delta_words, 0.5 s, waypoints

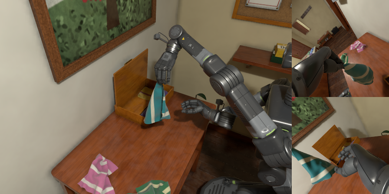R 201 740 843, -97 24 10, 10 0 99, 33, tips 15 23 124, 21 71 126, 4 71 126, -12 71 121, -28 73 109. L 67 559 830, -4 100 -7, 56 9 82, 0, tips 13 -43 125, 19 -51 126, 4 -47 126, -12 -47 122, -28 -49 109. Camera 982, 0 62 78, 100 0 0

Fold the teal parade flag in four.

R left 1 open 1t500499500i500500500m500500500l500500500 L away 1 cw 1 open 1t504475489i501516493m501506496r500500500l501500500
